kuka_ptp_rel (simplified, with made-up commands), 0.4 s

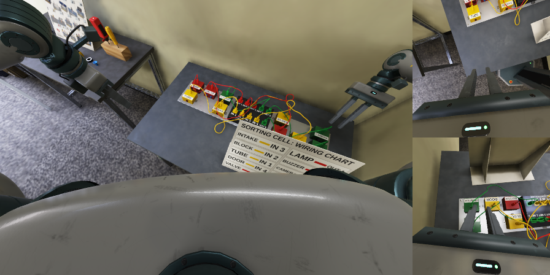R joints 81 78 -102 74 -65 98 -145, 395 -610 978, -43 38 -82, 66 75 0, 28. L joints 82 65 -71 139 -90 91 34, 445 274 1126, 16 -12 -98, -62 -78 0, 28. Torso joints 820. Base. Head -3 66. Camera 114 -4 1522, 41 -2 -91, -5 -100 0

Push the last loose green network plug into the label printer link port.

R: PTP_REL {A1 3.12, A2 -0.35, A3 3.85, A4 4.71, A5 4.79, A6 -2.05, A7 19.39}
